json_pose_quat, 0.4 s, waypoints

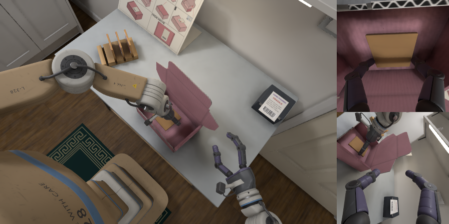R 472 -181 1063, 50 83 -24, 47 -3 88, 59, tips 0 -38 146, 0 38 147. L 491 45 859, 29 -3 -96, 11 99 0, 85, tips 0 51 146, 0 -51 146. Base. Camera 256 -121 1670, 27 20 -94, 67 -74 4
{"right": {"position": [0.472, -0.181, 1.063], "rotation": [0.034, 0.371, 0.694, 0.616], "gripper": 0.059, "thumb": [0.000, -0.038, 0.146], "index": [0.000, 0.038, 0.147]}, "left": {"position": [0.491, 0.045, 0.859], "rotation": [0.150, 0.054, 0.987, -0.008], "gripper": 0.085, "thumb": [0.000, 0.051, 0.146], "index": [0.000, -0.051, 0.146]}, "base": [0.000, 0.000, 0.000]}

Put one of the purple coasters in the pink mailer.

{"right": {"position": [0.473, -0.181, 1.063], "gripper": 0.060}, "left": {"position": [0.491, 0.044, 0.862], "rotation": [0.149, 0.053, 0.987, -0.007], "gripper": 0.089, "thumb": [0.000, 0.054, 0.146], "index": [0.000, -0.054, 0.146]}}
